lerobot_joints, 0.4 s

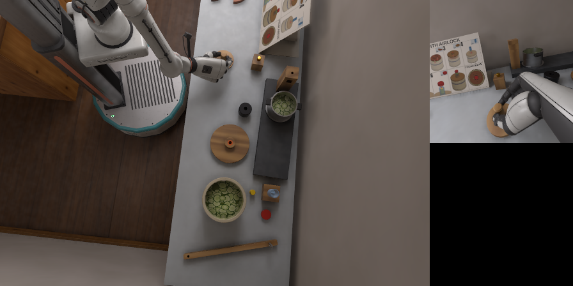R joints 49 23 137 -54 -54 96, 516 -191 55, 44 57 -70, 79 -62 0, 9, tips 21 45 176, 22 88 177, 9 62 96, -14 57 85, -30 58 77. Torso joints 477. Base. Camera 347 -760 1209, 4 16 -99, 98 -20 1
{"j1.pos": 49.3, "j2.pos": 23.1, "j3.pos": 137.3, "j4.pos": -54.3, "j5.pos": -54.4, "j6.pos": 96.3, "grip.pos": 6, "thumb_x.pos": 21.3, "thumb_y.pos": 45.1, "thumb_z.pos": 175.7, "index_x.pos": 21.8, "index_y.pos": 88.3, "index_z.pos": 177.4, "middle_x.pos": 9.5, "middle_y.pos": 61.7, "middle_z.pos": 95.6, "ring_x.pos": -13.6, "ring_y.pos": 57.4, "ring_z.pos": 85.4, "little_x.pos": -29.9, "little_y.pos": 57.7, "little_z.pos": 76.9, "t1.pos": 477.3, "forward.pos": 0.0, "left.pos": 0.0, "turn_left.pos": 0.0}

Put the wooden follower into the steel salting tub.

{"j1.pos": 49.7, "j2.pos": 15.6, "j3.pos": 138.5, "j4.pos": -58.7, "j5.pos": -50.9, "j6.pos": 103.4, "grip.pos": 0, "thumb_x.pos": 22.7, "thumb_y.pos": 62.2, "thumb_z.pos": 170.9, "index_x.pos": 24.1, "index_y.pos": 72.1, "index_z.pos": 172.5, "middle_x.pos": 9.5, "middle_y.pos": 62.7, "middle_z.pos": 90.1, "ring_x.pos": -14.7, "ring_y.pos": 58.8, "ring_z.pos": 80.1, "little_x.pos": -30.2, "little_y.pos": 59.1, "little_z.pos": 72.8, "t1.pos": 477.4, "forward.pos": 0.0, "left.pos": 0.0, "turn_left.pos": 0.0}
